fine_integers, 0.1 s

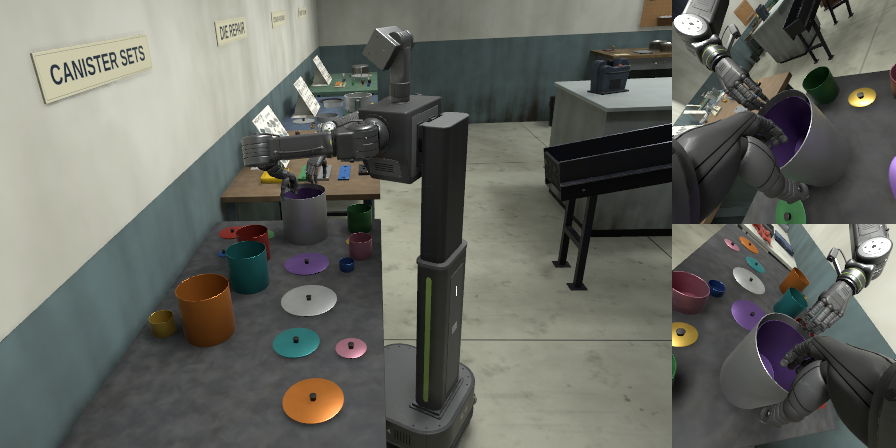R 495 -139 225, 4 0 -100, 0 100 0, 59, tips 12 2 104, 18 70 106, 4 77 105, -10 78 102, -23 76 91. L 494 60 224, 4 -1 -100, 1 100 -1, 60, tips 13 -2 104, 17 -72 106, 3 -77 105, -10 -77 102, -23 -78 90. Base. Camera -677 1448 908, 52 -75 -41, -83 -55 -5
49494,-13881,22497,-65,31045,-64,5941,1245,163,10426,1783,7042,10568,355,7685,10518,-1039,7764,10225,-2285,7633,9119,49447,6036,22356,88,31020,-167,6004,1255,-170,10428,1720,-7160,10553,302,-7709,10510,-1002,-7722,10211,-2261,-7810,9037,0,0,0

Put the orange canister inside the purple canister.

49519,-13874,23509,-80,31082,-61,6166,1251,166,10427,1786,7595,10566,356,7666,10517,-1036,7771,10225,-2366,7836,9006,49559,6009,23394,104,31044,-169,6188,1261,-176,10430,1810,-7603,10552,299,-7690,10509,-1004,-7717,10215,-2292,-7740,8993,-7,-10,-2
